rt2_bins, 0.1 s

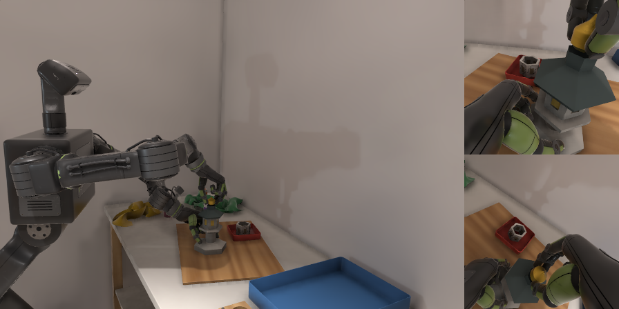R 500 37 186, -3 2 -100, 97 25 -2, 19, tips 14 30 124, 24 64 125, 7 65 125, -9 40 62, -21 40 56. L 492 57 40, 40 -55 -74, -81 -58 -1, 44, tips 23 -6 125, 18 -87 126, 6 -44 72, -10 -41 64, -22 -39 58. Base. Camera 394 -1138 569, 15 97 -18, 99 -14 3

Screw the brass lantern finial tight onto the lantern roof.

0 128 128 128 128 129 87 245 129 131 127 128 127 128 128 127 128 128 128 128 128 128 128 128 128 128 128 128 128 140 128 128 128 128 128 128 128 128 128 128 128 128 128 128 128 128 128 128
